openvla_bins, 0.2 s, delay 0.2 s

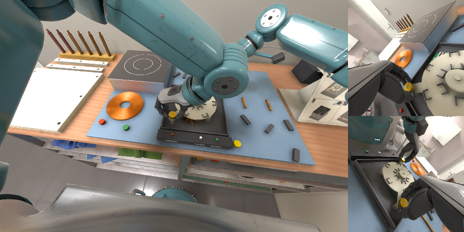R 170 -116 464, 0 57 82, -98 14 -10, 26, tips 15 26 125, 24 67 125, 6 68 125. L -5 -6 388, -1 58 82, 93 31 -20, 26, tips 15 -26 125, 24 -67 126, 7 -67 125. Base. Camera 390, 0 -57 -82

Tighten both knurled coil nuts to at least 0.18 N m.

128 128 128 129 169 184 49 128 131 127 128 129 128 128 129 128 128 127 128 128 169 186 15 128 124 126 128 130 127 127 130 127 128 128 128
